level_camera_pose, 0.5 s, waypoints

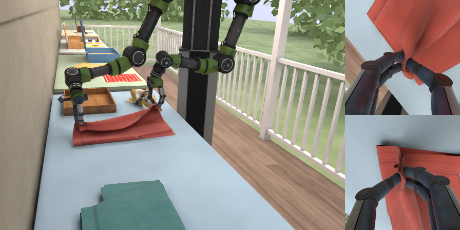R -405 521 1297, 16 93 -34, -41 38 83, 1, tips 0 -9 145, 12 9 146, -12 9 147. L -58 486 1518, 17 96 -23, -88 25 40, 0, tips 0 12 145, 12 -4 147, -12 -6 147. Base. Camera 598, 1 34 94, 100 -4 0
R399630574516593466459538583001t500500500i500500500m500500500 L486622629517596477412525540000t500500500i500500500m500500500 B500500500

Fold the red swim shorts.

R398634576518586452459551576000t500534477i500474486m500471484 L484630635522589461425541552000t500467478i500529482m500526484
